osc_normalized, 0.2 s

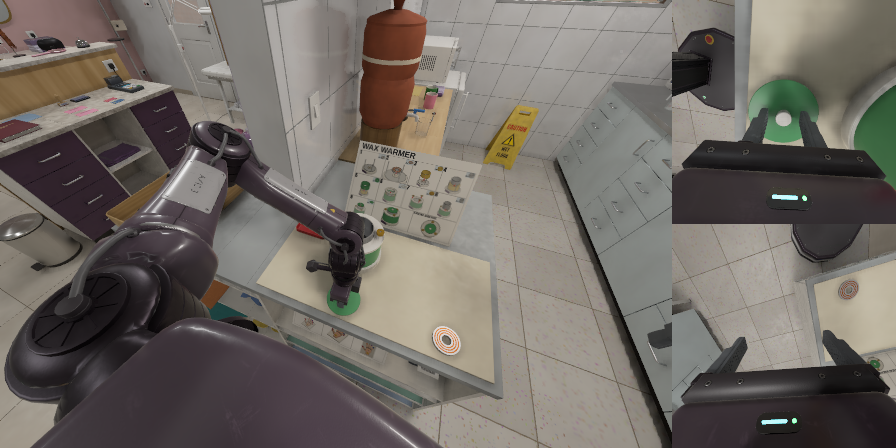R 458 -353 336, 0 0 -100, 0 100 0, 110. L 381 190 33, 0 0 -100, 96 29 0, 45. Base. Head 34 48. Camera 122 43 690, 56 37 -74, 55 -83 0

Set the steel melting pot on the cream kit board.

[0.000, 0.000, 0.000, 0.000, 0.000, 0.000, -1.00, -0.001, 0.000, 0.026, 0.000, 0.000, 0.000, 0.19, 0.000, 0.000, 0.000, 0.000, 0.000]
